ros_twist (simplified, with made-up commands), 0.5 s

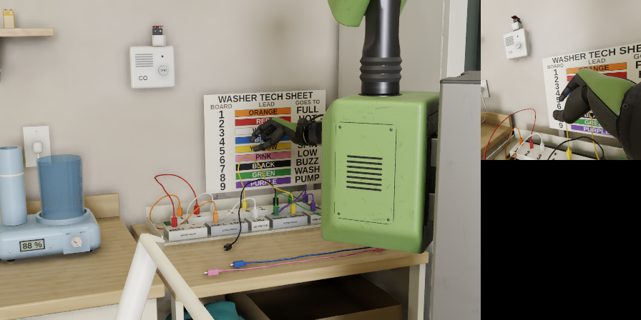R 577 -602 244, 79 28 -55, 59 -61 53, 12, tips 15 28 124, 15 66 125, 6 44 74, -10 40 66. Base. Camera -242 1026 542, 46 -87 -19, -88 -47 -1

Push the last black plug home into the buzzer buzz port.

twist: {linear: {x: -0.016, y: 0.032, z: 0.032}, angular: {x: -0.13, y: 0.12, z: 0.30}}
gripper: {position: 0.012}
thumb: {thumb_x: 0.000, thumb_y: 0.000, thumb_z: 0.000}
index: {index_x: 0.000, index_y: 0.000, index_z: 0.000}
middle: {middle_x: 0.000, middle_y: 0.000, middle_z: 0.000}
ring: {ring_x: 0.000, ring_y: 0.000, ring_z: 0.000}
cmd_vel: {linear: {x: 0.000, y: 0.000}, angular: {z: 0.000}}
